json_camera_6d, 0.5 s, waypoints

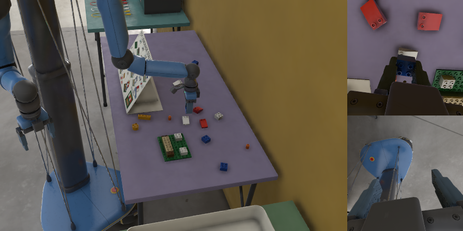R -497 90 1319, -4 76 65, -75 41 -53, 94. L 75 -34 1785, -4 76 65, 12 65 -75, 31. Base. Camera 1969, 4 -76 -65
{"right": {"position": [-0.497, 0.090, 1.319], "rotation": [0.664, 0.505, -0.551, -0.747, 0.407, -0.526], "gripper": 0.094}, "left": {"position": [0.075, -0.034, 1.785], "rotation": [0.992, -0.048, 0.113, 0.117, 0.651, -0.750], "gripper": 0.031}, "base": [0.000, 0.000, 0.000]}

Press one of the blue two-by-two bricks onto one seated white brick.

{"right": {"position": [-0.497, 0.090, 1.319], "rotation": [0.664, 0.505, -0.551, -0.747, 0.407, -0.526], "gripper": 0.094}, "left": {"position": [0.037, 0.041, 1.711], "rotation": [0.976, -0.109, 0.188, 0.213, 0.640, -0.738], "gripper": 0.000}, "base": [0.000, 0.000, 0.000]}
